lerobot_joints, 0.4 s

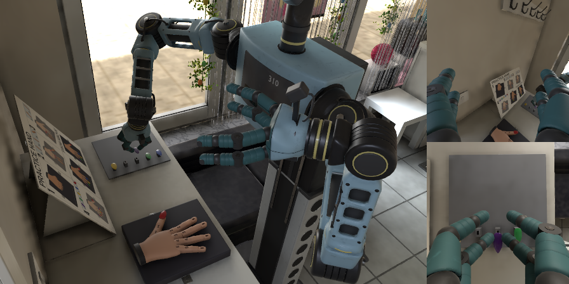R joints 75 65 -103 123 -121 93 66, 359 -326 978, -2 -41 -91, -100 5 0, 22, tips 19 -19 132, 19 19 131, -19 13 132, -19 -13 132. L joints 38 33 28 129 -86 91 -86, 411 230 1451, 61 -79 -10, -78 -62 11, 112, tips 19 66 131, 19 -66 131, -19 -66 131, -19 66 131. Torso joints 842. Base. Camera 695 618 1804, -44 -63 -63, -85 53 6
{"right_j1.pos": 74.7, "right_j2.pos": 65.4, "right_j3.pos": -103.2, "right_j4.pos": 122.9, "right_j5.pos": -121.3, "right_j6.pos": 93.4, "right_j7.pos": 66.3, "right_grip.pos": 20, "right_thumb_x.pos": 18.6, "right_thumb_y.pos": -19.2, "right_thumb_z.pos": 131.5, "right_index_x.pos": 18.6, "right_index_y.pos": 19.5, "right_index_z.pos": 131.2, "right_middle_x.pos": -18.6, "right_middle_y.pos": 12.8, "right_middle_z.pos": 131.7, "right_ring_x.pos": -18.6, "right_ring_y.pos": -13.1, "right_ring_z.pos": 131.9, "left_j1.pos": 38.2, "left_j2.pos": 33.3, "left_j3.pos": 28.1, "left_j4.pos": 129.4, "left_j5.pos": -85.6, "left_j6.pos": 90.5, "left_j7.pos": -86.2, "left_grip.pos": 100, "left_thumb_x.pos": 18.6, "left_thumb_y.pos": 66.1, "left_thumb_z.pos": 131.0, "left_index_x.pos": 18.6, "left_index_y.pos": -66.2, "left_index_z.pos": 131.0, "left_middle_x.pos": -18.6, "left_middle_y.pos": -66.2, "left_middle_z.pos": 131.0, "left_ring_x.pos": -18.6, "left_ring_y.pos": 66.2, "left_ring_z.pos": 131.0, "t1.pos": 842.2, "forward.pos": 0.0, "left.pos": 0.0, "turn_left.pos": 0.0}

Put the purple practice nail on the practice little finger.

{"right_j1.pos": 76.1, "right_j2.pos": 61.2, "right_j3.pos": -101.6, "right_j4.pos": 126.0, "right_j5.pos": -119.9, "right_j6.pos": 97.4, "right_j7.pos": 66.8, "right_grip.pos": 20, "right_thumb_x.pos": 18.6, "right_thumb_y.pos": -19.2, "right_thumb_z.pos": 131.6, "right_index_x.pos": 18.6, "right_index_y.pos": 19.5, "right_index_z.pos": 131.3, "right_middle_x.pos": -18.6, "right_middle_y.pos": 6.5, "right_middle_z.pos": 130.0, "right_ring_x.pos": -18.6, "right_ring_y.pos": -6.0, "right_ring_z.pos": 129.6, "left_j1.pos": 38.2, "left_j2.pos": 33.3, "left_j3.pos": 28.1, "left_j4.pos": 129.3, "left_j5.pos": -85.6, "left_j6.pos": 90.5, "left_j7.pos": -86.3, "left_grip.pos": 100, "left_thumb_x.pos": 18.6, "left_thumb_y.pos": 66.1, "left_thumb_z.pos": 131.0, "left_index_x.pos": 18.6, "left_index_y.pos": -66.2, "left_index_z.pos": 131.0, "left_middle_x.pos": -18.6, "left_middle_y.pos": -66.2, "left_middle_z.pos": 131.0, "left_ring_x.pos": -18.6, "left_ring_y.pos": 66.2, "left_ring_z.pos": 131.0, "t1.pos": 842.2, "forward.pos": 0.1, "left.pos": -0.1, "turn_left.pos": 0.0}
